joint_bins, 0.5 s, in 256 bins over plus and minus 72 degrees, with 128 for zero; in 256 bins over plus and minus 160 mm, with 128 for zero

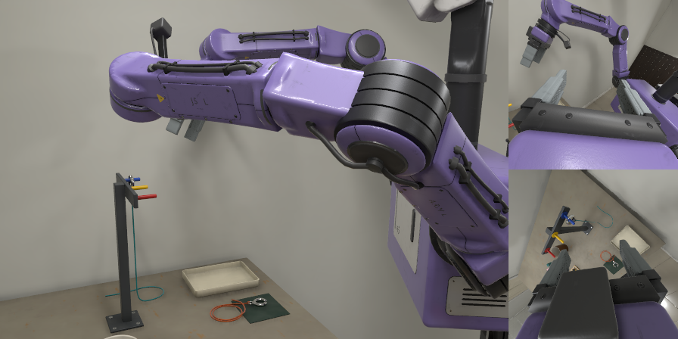R joints 162 19 15 79 7 -73 42, 598 -239 399, 39 21 -90, -17 -94 -30, 94. L joints 142 34 47 82 66 -95 127, 463 42 514, -36 -93 -7, -93 35 13, 94. Torso joints 710. Base. Camera 330 871 566, 9 -97 -22, -100 -9 1

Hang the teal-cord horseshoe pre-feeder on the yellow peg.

127 127 129 127 128 128 127 163 129 128 126 130 127 131 126 163 128 128 128 128
